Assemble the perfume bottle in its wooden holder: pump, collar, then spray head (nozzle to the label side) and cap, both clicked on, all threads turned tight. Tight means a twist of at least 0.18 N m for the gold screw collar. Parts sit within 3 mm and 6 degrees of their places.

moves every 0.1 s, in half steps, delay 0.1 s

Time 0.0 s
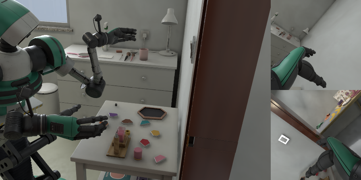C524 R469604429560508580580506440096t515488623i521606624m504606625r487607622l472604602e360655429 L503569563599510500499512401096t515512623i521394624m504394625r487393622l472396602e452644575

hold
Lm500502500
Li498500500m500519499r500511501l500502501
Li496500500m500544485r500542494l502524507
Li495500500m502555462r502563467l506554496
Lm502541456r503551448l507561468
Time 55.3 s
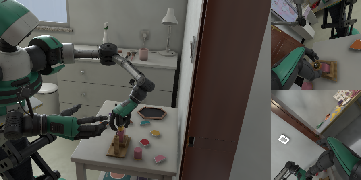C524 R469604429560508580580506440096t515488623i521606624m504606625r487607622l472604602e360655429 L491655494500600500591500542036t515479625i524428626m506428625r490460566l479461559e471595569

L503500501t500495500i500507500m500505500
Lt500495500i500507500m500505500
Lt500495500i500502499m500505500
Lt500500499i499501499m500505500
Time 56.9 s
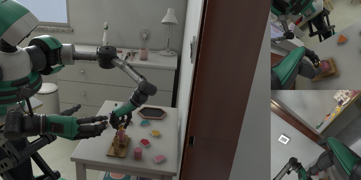C524 R469604429560508580580506440096t515488623i521606624m504606625r487607622l472604602e360655429 L492655494500600499600500500018t518470624i525437626m506438624r491459558l479459553e471596558

Lr499499499l500499498
hold
Lt496476492m500508497r499499499
L501500502500508500500
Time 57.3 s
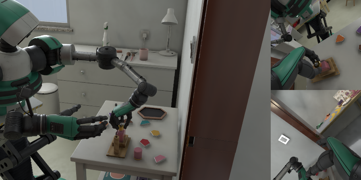C524 R469604429560508580580506440096t515488623i521606624m504606625r487607622l472604602e360655429 L492655494500600500600500496018t518470624i525437626m506438624r490458557l478458551e470596556

L501500502500520500500
L500500500500522500500e497494480
L500500500500514500500t495477491r500499499
hold
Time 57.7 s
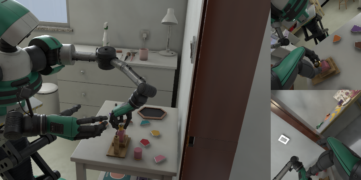C524 R469604429560508580580506440096t515488623i521606624m504606625r487607622l472604602e360655429 L492655494500600500599500485017t518470624i525436626m506438624r490458556l478458551e470595553

hold
Lt495473489i496519494m500510496
L501500502500504500500t496468486i495521492m500513494
L501500502500512500500t496467485i495522492
L501500502500518500500i496523491
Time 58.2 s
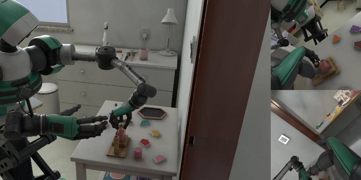C524 R469604429560508580580506440096t515488623i521606624m504606625r487607622l472604602e360655429 L492655494500600500599500483017t518469624i525436626m506438624r490457556l478458550e470595553

L501500502502522499500t495468485
L501500502502522499500
L501500502500514500500
hold
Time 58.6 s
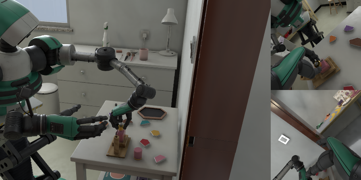C524 R469604429560508580580506440096t515488623i521606624m504606625r487607622l472604602e360655429 L492655494499600500595501470017t518469624i525436626m505438624r490457556l478458550e469595550

hold
L501500502501500497500t497476491i496518494m500510496
L501500502501494497500t498491498i499506499m500504499
L502498503500484500500t500501500i500499500m500499500
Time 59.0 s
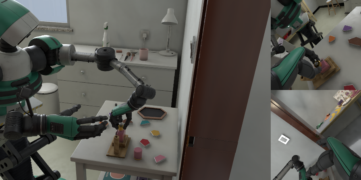C524 R469604429560508580580506440096t515488623i521606624m504606625r487607622l472604602e360655429 L492655494500600500595500469017t518469624i525436626m505438624r490457556l478458550e469595550

L501500502500474500500t500501500
L499500503500452500500t500501500i500498500m500498500e505496539
L498500501500428500500t500502500i500498500m500498500
L499498503500418500500t500505499i500493499m500494500r500501501l500501501
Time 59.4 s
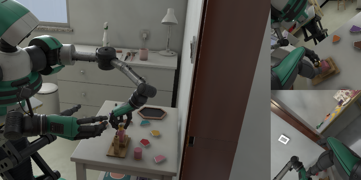C524 R469604429560508580580506440096t515488623i521606624m504606625r487607622l472604602e360655429 L492655494500600500600500490022t518471624i525434627m505436625r490457556l478458550e470595555

L498498501500422500500t498509500i499492499m501490500r500501502l501503503e500498580
L498498501498450501500t497507500i499495499m501490500r500502506l500501504
L497498499m501496500r500501504l500501503
Lt498500500i499501500m500501500l500500506
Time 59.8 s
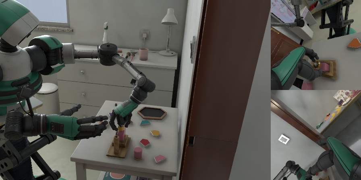C524 R469604429560508580580506440096t515488623i521606624m504606625r487607622l472604602e360655429 L492655495500600500591500540038t517479624i524426626m506426625r490459558l478460553e471595569

Lr500500502l501501504
Ll501500504
Lr500500502
Lt500496500i500506500m500504500r500500504
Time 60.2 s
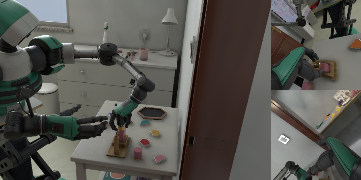C524 R469604429560508580580506440096t515488623i521606624m504606625r487607622l472604602e360655429 L492655494500600500591500541037t515479624i524427626m506427625r490459562l479461558e471595569

L502500499l500500501
Lt500496500i500506499m500504500
Lt500496500i500506499m500504500
Lt500496500i500505500m500504500
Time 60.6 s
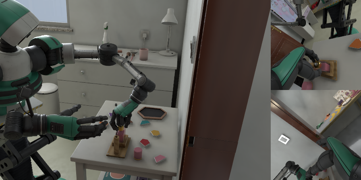C524 R469604429560508580580506440096t515488623i521606624m504606625r487607622l472604602e360655429 L492655494500600500591500541029t515475624i524433625m506431625r490459566l479461560e471595569

Lt500496500i500499500m500504500
Lt500496500m500504500
Lt500501500m500504500
Lt500497499i500502499m500501499
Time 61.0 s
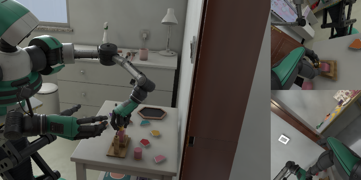C524 R469604429560508580580506440096t515488623i521606624m504606625r487607622l472604602e360655429 L492655494500600500591500541022t515472624i524433625m506435625r490459566l478461560e471595569

Lt501487496i499508498m500505497r500500498l501500498
Lt502478493i499511497m500509496r500500497
L500500500t501483495i499508498m500508497l501500497
Lr500500497
Lr500500497l501500497
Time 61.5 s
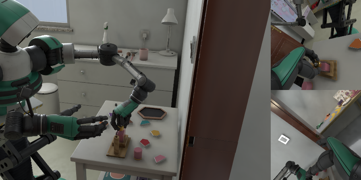C524 R469604429560508580580506440096t515488623i521606624m504606625r487607622l472604602e360655429 L492655494500600500591500541019t515470624i524435625m506436625r490460563l479461557e471595569

hold
Lr500500497l500500498
L500500500500502500500l500500498
L500500500500516500500
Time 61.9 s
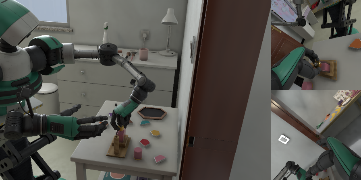C524 R469604429560508580580506440096t515488623i521606624m504606625r487607622l472604602e360655429 L492655494500600500591500541019t515470624i524435625m506436625r490460560l479461555e471595569

L500500500500532500500r500499497l500499498
L500500500500540500500e500496458
L500500500500542500500t500484495i499509498l500499498
L500500500502542499500t499481494i498511497m500508497r500499499l500499499
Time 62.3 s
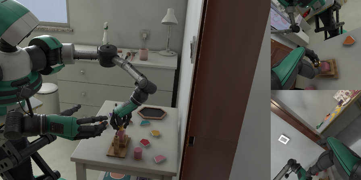C524 R469604429560508580580506440096t515488623i521606624m504606625r487607622l472604602e360655429 L492655494500600500598501519019t518469624i524435625m506437624r490459557l479460552e471595563

L500502500502540499500t497479493i498513497m500509497l500499499
L499502503500524500500t495478492i498514496r499498499
L499502503500508500500
Lt492479492
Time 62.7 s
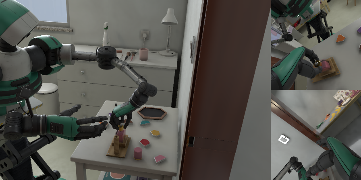C524 R469604429560508580580506440096t515488623i521606624m504606625r487607622l472604602e360655429 L492655493499600500600501497017t522469624i523434625m505438624r490458556l478459551e470595556

hold
Lt495484495i499511497m500505498
Lt497494498i500504499m500502499
Lt500501500i500499500m500499500
Lt500501500i500499500m500498500
Lt500502500i500498500m500498500
Lt499502500i500498500m500497500
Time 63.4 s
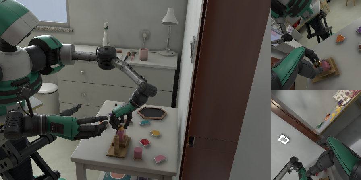C524 R469604429560508580580506440096t515488623i521606624m504606625r487607622l472604602e360655429 L492655494500600500600500496021t522471624i523432626m505437624r490457556l478458551e470596555

Lt498506500i500494500m500493500r500501501l500501501
L501498502t496506500i500496500m501491501r500501502l500501504
Lt495505500i500498500m502492501r500502506l500501503
Lm501497501r500501504l501501505
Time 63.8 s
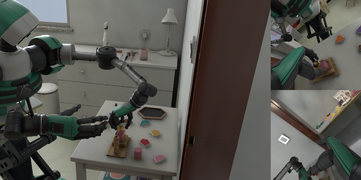C524 R469604429560508580580506440096t515488623i521606624m504606625r487607622l472604602e360655429 L492656494500600500600500496033t520476624i523428626m505429625r490458558l478460553e470596556

Lt497501500l501501504
Lm500501500r500502503l501501504
Lm500501500r500502503
Lr500501503
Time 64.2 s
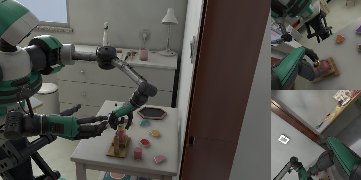C524 R469604429560508580580506440096t515488623i521606624m504606625r487607622l472604602e360655429 L492655494500600500600500496035t516478624i523428626m506427625r490460563l478461558e470596556

Lt499500500l500500501
L500492500r500499501
L498482501r500499501
L498474501r500499501
L499470505
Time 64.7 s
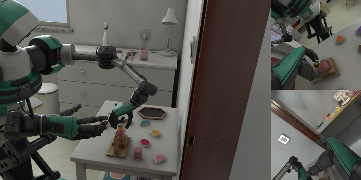C524 R469604429560508580580506440096t515488623i521606624m504606625r487607622l472604602e360655429 L492654494500600500600500496035t515478624i523428626m506428625r490460565l478461559e470595556

L496470535500492500500r500500501e503480547
L492474571500486500500e500478592
L489484593500482500500e493490612
L488492603500480500500e484496615
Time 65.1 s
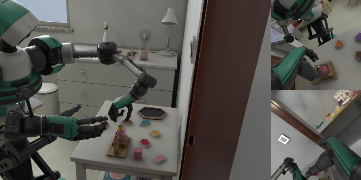C524 R469604429560508580580506440096t515488623i521606624m504606625r487607622l472604602e360655429 L491648501500600500600500502035t515478624i523428626m506428625r490460566l478461560e471591566

L487500606501478502500e474502614
L487500606501478502500e467504607
L487500606501480502500e460504599
L487500606501480502500
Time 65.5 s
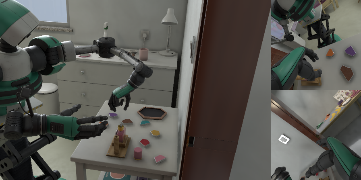C524 R469604429560508580580506440096t515488623i521606624m504606625r487607622l472604602e360655429 L489647524501600500598499517035t515478624i523428626m506428625r490460566l478461560e466591591

L487500606501480502500
L487500606501480502500
L487500606501480502500
L488502603500480500500
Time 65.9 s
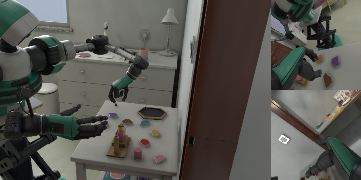C524 R469604429560508580580506440096t515488623i521606624m504606625r487607622l472604602e360655429 L486647547500600500595500532035t515478624i523428626m506428625r490460566l478461560e454594611

L489510601500480500500
L489524598501480502500
L490546591501480502500
L491564581501480502500
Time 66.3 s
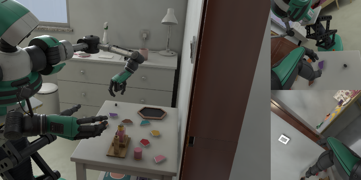C524 R469604429560508580580506440096t515488623i521606624m504606625r487607622l472604602e360655429 L484650570500600499589500546035t515478624i523428626m506428625r490460566l478461560e440597624

L494572574502480499500
L494568567502482499500
L494542541500490500500e479508508
L497512514500496500500e491506501
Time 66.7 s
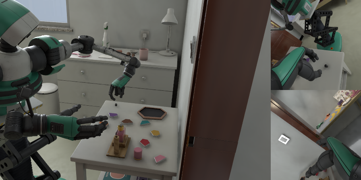C524 R469604429560508580580506440096t515488623i521606624m504606625r487607622l472604602e360655429 L482664587500600500581500559035t515478624i523428626m506428625r490460566l478461560e431599629

Le497502499
hold
hold
L495516496500488500500t500498501i500503500m500503500
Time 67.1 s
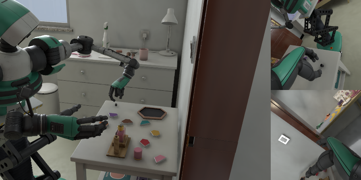C524 R469604429560508580580506440096t515488623i521606624m504606625r487607622l472604602e360655429 L482666588500600500580500560035t515478624i523428626m506428625r490460566l478461560e430600630

L491530494500478500500t500496501i500506500m500505500
L492530495500482500500t500496500m500505500
L496524498500484500500t500496499i500503499m500502499
L500514500500456500500t501489497i500505498m500505498r500499498l501500498
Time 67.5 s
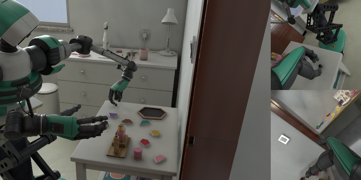C524 R469604429560508580580506440096t515488623i521606624m504606625r487607622l472604602e360655429 L481671588500600500573500569027t515475625i523433626m506432625r490460566l478461560e428600631

L500504500500422500500t500499500i501500500m500501500r500499500l501500500e436512525
L498498501500408500500i500499501m500500501
L497498499499404498500r500500501l500500501
L499498498499404498500
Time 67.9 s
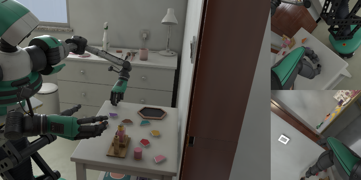C524 R469604429560508580580506440096t515488623i521606624m504606625r487607622l472604602e360655429 L481673588499600501532500595021t515471624i524434625m506435625r490459566l479461559e417601635

L500498500500404500500e413496511
L500498500500402500500
L499498498500404500500
L499498498500416500500e453460500
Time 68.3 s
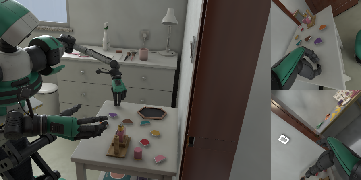C524 R469604429560508580580506440096t515488623i521606624m504606625r487607622l472604602e360655429 L481673588499600501460499592024t515472624i523434626m506434625r490459566l479461560e399600637

L500498500501428497500
L500498500501434497500e477476497
L499498498500436500500e480506498
L499498498500436500500
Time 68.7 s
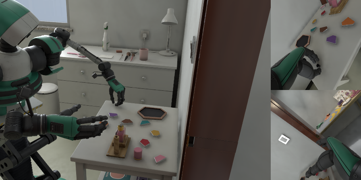C524 R469604429560508580580506440096t515488623i521606624m504606625r487607622l472604602e360655429 L480673588500600501417499556024t515472624i523434626m506434625r490459566l479461560e392592637

L500500500499442498500e480542498
L503504501499464498500
L502510499
L500514500
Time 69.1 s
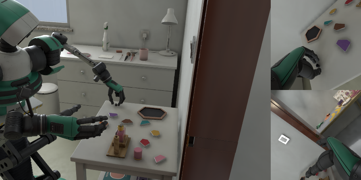C524 R469604429560508580580506440096t515488623i521606624m504606625r487607622l472604602e360655429 L481673587500600499402500520024t515472624i523434626m506434625r490459566l479461560e388599637

L501512502
hold
hold
Lm500499500
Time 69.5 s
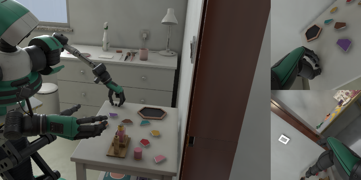C524 R468604429560508580580506440096t515488623i521606624m504606625r487607622l472604602e360655429 L481675587500600499402500519024t515473624i523434626m506434625r490459566l479461560e389599637

hold
L498504501t500496500i500504500m500503500
L498502504t500495500i500505500m500505500
L497498507t500495500i500506500
Lt500495500i500506500m500505500
